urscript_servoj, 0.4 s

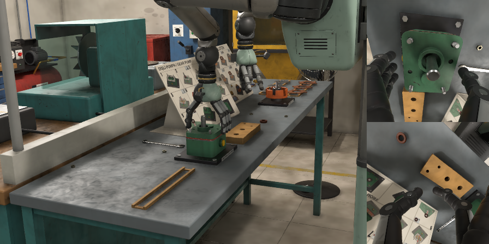R joints 111 74 -118 122 -80 1 8, 406 -381 171, 0 0 -100, -64 77 1, 17, tips 0 -19 145, 23 102 129, 0 16 147, -23 102 130. L joints 98 -1 -116 99 -64 3 10, 427 -51 98, 2 2 -100, 100 2 2, 114, tips 0 67 145, 23 -64 147, 0 -65 147, -23 -65 146. Torso joints 838. Base. Camera -183 1358 511, 43 -87 -25, -90 -44 -4
servoj([1.9328, 1.2852, -2.0651, 2.1347, -1.3923, 0.0091, 0.1334]) # right
rq_move(220) # right
set_thumb([0.000, -0.019, 0.145]) # right
set_index([0.023, 0.102, 0.129]) # right
set_middle([0.000, 0.016, 0.147]) # right
set_ring([-0.023, 0.102, 0.130]) # right
servoj([1.7077, -0.0249, -2.0290, 1.7246, -1.1150, 0.0506, 0.1783]) # left
rq_move(24) # left
set_thumb([0.000, 0.067, 0.145]) # left
set_index([0.023, -0.064, 0.147]) # left
set_middle([0.000, -0.065, 0.147]) # left
set_ring([-0.023, -0.065, 0.146]) # left
set_torso([0.838])
set_base([0.000, 0.000, 0.0000])

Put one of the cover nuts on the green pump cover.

servoj([1.9329, 1.2847, -2.0651, 2.1335, -1.3923, 0.0097, 0.1327]) # right
rq_move(219) # right
set_middle([0.000, 0.017, 0.147]) # right
servoj([1.7582, -0.0056, -1.9823, 1.7654, -1.1521, 0.0846, 0.1995]) # left
set_index([0.023, -0.065, 0.147]) # left
set_base([0.000, 0.000, 0.0003])
